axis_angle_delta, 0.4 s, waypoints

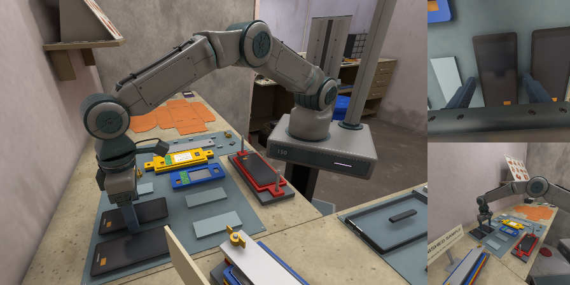R 671 -296 26, 0 0 -100, 69 72 0, 78. Base. Camera 879 37 371, -77 -43 -47, -47 88 -4

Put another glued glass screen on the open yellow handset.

position: 0.0 0.0 -0.5; rotation: 0.15 -0.16 0.98 0.7
base: 0.0 0.0 0.0
